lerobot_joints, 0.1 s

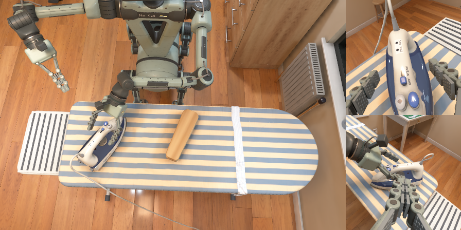R joints 112 73 -69 104 -73 74 3, 563 -280 1121, 67 47 -57, 57 -82 0, 0. L joints 85 4 -63 83 -133 75 39, 692 -173 968, 67 -43 -60, -53 -85 0, 94. Torso joints 233. Camera 946 107 1945, -34 0 -94, -4 100 1
{"right_j1.pos": 112.1, "right_j2.pos": 73.5, "right_j3.pos": -68.6, "right_j4.pos": 104.2, "right_j5.pos": -73.4, "right_j6.pos": 73.9, "right_j7.pos": 3.4, "right_grip.pos": 0, "left_j1.pos": 85.0, "left_j2.pos": 4.2, "left_j3.pos": -62.5, "left_j4.pos": 82.5, "left_j5.pos": -133.3, "left_j6.pos": 74.8, "left_j7.pos": 39.1, "left_grip.pos": 81, "t1.pos": 233.2}

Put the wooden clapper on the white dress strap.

{"right_j1.pos": 112.1, "right_j2.pos": 73.5, "right_j3.pos": -68.6, "right_j4.pos": 104.1, "right_j5.pos": -73.4, "right_j6.pos": 73.9, "right_j7.pos": 3.4, "right_grip.pos": 0, "left_j1.pos": 85.0, "left_j2.pos": 4.2, "left_j3.pos": -62.6, "left_j4.pos": 82.6, "left_j5.pos": -133.4, "left_j6.pos": 74.8, "left_j7.pos": 39.2, "left_grip.pos": 87, "t1.pos": 233.2}
